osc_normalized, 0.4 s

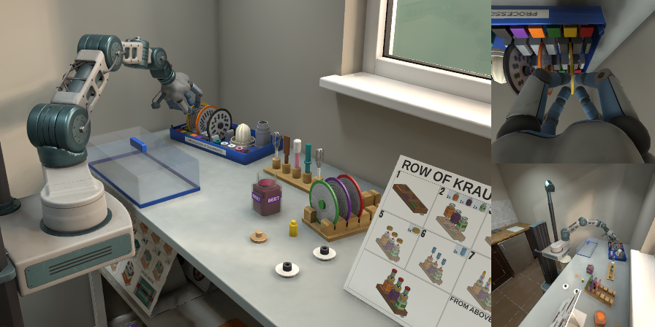R 676 506 119, 62 19 -76, 38 77 51, 19, tips 0 -19 158, 19 0 158, 0 19 158, -19 0 157. Base. Camera -302 -1128 701, 55 74 -39, 80 -60 -1

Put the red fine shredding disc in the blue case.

[-0.008, -0.121, 0.366, 0.005, 0.018, -0.081, 0.75, 0.000, 0.000, 0.000, 0.000, 0.000, 0.000, 0.000, 0.000, 0.000, 0.000, 0.000, 0.000, 0.000, 0.000, 0.000]
